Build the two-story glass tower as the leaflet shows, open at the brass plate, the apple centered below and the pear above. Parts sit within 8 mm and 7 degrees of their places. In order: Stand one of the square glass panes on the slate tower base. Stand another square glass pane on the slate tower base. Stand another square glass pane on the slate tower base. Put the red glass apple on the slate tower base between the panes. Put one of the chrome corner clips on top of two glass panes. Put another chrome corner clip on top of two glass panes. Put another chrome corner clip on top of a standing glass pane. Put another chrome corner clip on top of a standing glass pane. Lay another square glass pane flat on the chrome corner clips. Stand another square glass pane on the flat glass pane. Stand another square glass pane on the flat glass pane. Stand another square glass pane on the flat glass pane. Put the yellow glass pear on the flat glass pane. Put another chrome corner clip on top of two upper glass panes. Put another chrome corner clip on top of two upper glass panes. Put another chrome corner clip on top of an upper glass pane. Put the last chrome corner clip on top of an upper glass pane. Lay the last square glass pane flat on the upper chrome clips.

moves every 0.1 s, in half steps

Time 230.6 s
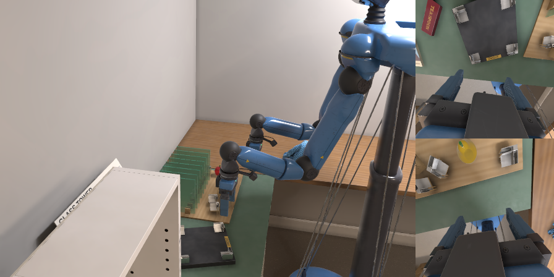C523 R557726692500600500528500596094e635680701 L518709574500600500529500596094e592675591

R500500500500500500460
R500500500500500500460 L510500513499500504500
R500500500500500500460 L525500533497500513500
L541500555498500516500
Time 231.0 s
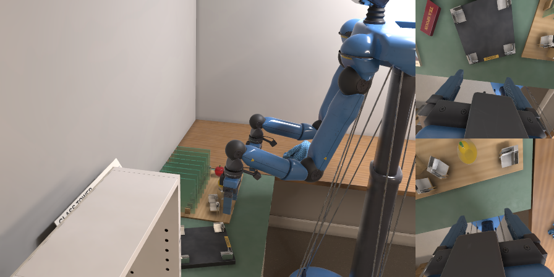C523 R556727692500600500528500596080e635680701 L521710579494600499528503596094e597677593

R504498501500500500460 L553502575499500512500
R504498501500500500460 L559504587501500508500
R500500500500500500469 L561506588
L563508585503500500500
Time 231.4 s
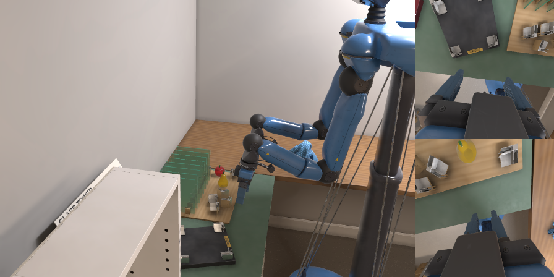C523 R557726692500600500528500596027e635680701 L535710598489599499528504596094e614682599

L567512580504500498500
L577514573505500497500
L587514563504500495500
L595514547502500491500
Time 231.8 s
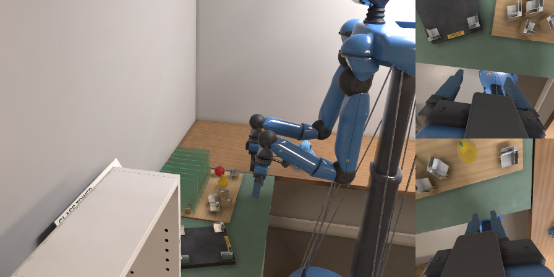C523 R556726692500600500528500596027e635680701 L553713613491600501528502596094e630683599

L603516530500500490500
L607516513500500490500
L608514495500500487500
L609510481498500486500
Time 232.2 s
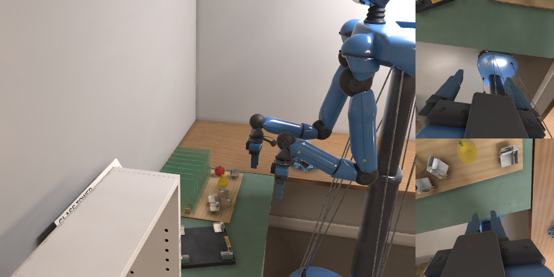C523 R557726692500600500528500596027e635680701 L577717614500600500528500596094e649680594

L608508475498500486500
L608508475497500485500
R502498501 L608508473495500486500
L603508472497500490500
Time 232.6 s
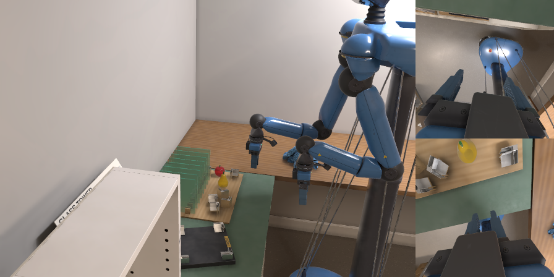C523 R557726692500600500528500596027e635680701 L601718607509600497528500596094e669672587

L601510472499500494500
L587508477500500497500
L566506483500500497500
L540504488
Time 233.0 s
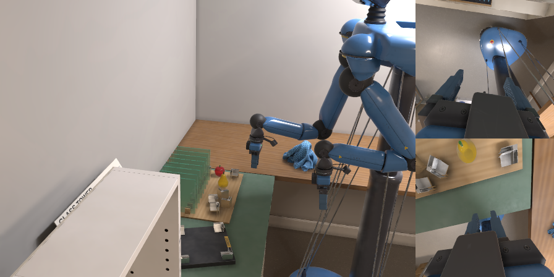C523 R557726692500600500528500596027e635680701 L618720602512599497528500596094e687658582

L514502495
hold
hold
hold
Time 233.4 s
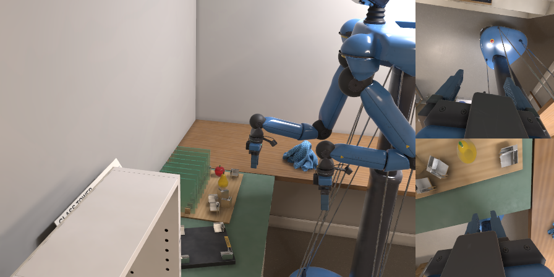C523 R556726693500600500528500596027e635680701 L618720602512599497528500596094e689657582

B502503504
B506512513
L500500497 B512523525
B518534537
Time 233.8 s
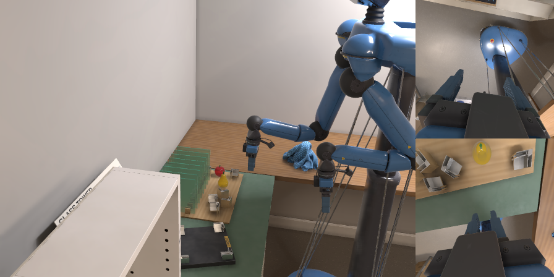C523 R550726682500600499523501597027e629680695 L617720595511599497523501597094e687657579

B523543547
B526550554
B527554558
B527555559
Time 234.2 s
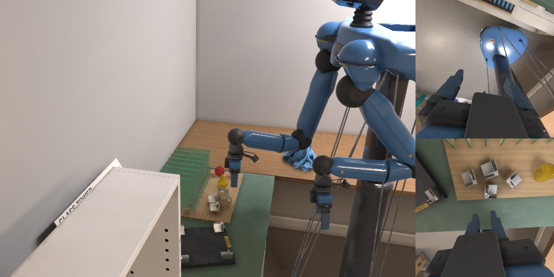C523 R527727642500600500506500600027e605680671 L607720568512599500506500600094e682657566

B526553558
B524548554
B521542547
B517533537
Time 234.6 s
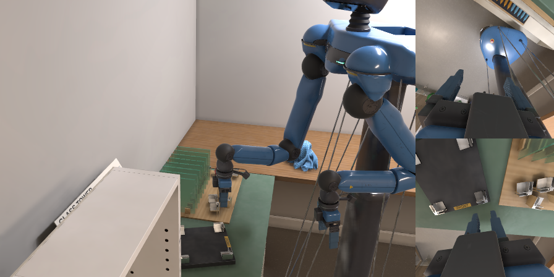C523 R514726603500600501490499600027e586680643 L606720543512599502490499600094e679657553

B512523526
B506512514
hold
hold
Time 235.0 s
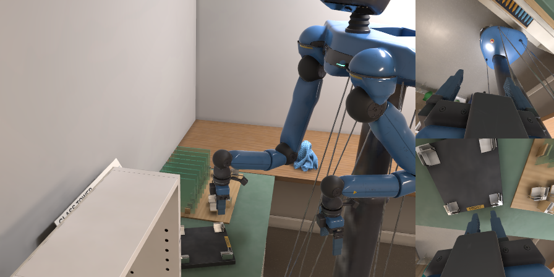C523 R513726594500600501486499599027e581680634 L606720537512599502486499599094e678657548

hold
hold
hold
hold
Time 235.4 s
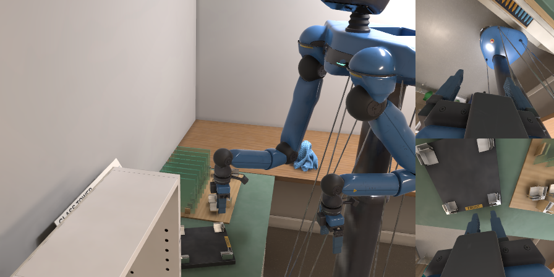C523 R513726595500600500487500599027e581680634 L606720538512599502487500599094e678657548

hold
hold
hold
R480488510
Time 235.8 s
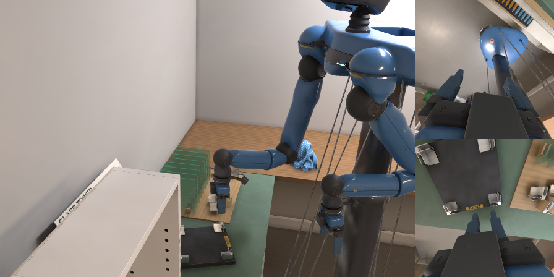C523 R512726595500600500486500599027e581680634 L606720538512599502487500599094e678657548

R456478514500498500500
R434470519502498501500
R419462525
R417456534502502504500
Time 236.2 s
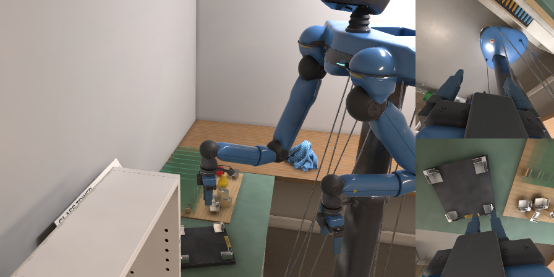C523 R497719600499600501486499599027e571676632 L606720537512599502487500599094e678657548

R420456544502506507500
R421456550504510511500
R424456555505514514500
R426460559503518515500
